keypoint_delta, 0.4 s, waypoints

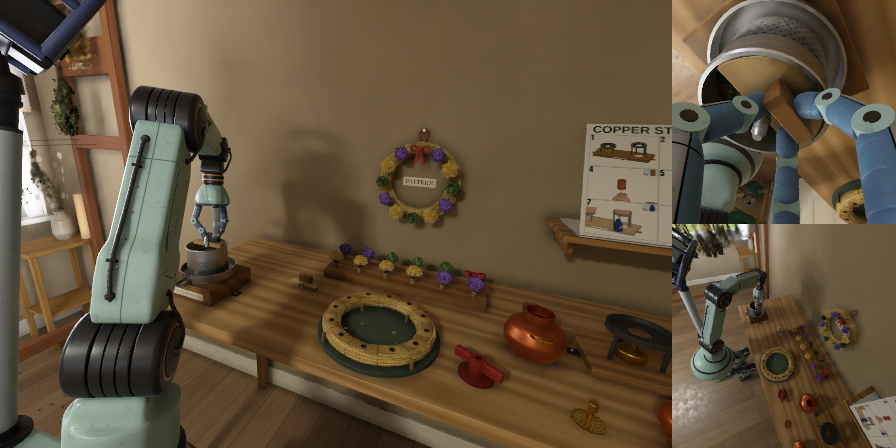R -359 297 850, -3 99 -17, 100 4 7, 20, tips 0 -18 145, 15 8 145, -15 12 147. Base. Camera 456, 1 28 96, 100 -3 0

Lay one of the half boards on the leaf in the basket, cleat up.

R491508479530506538500501536t500506497i485492492m510501496 B500500500
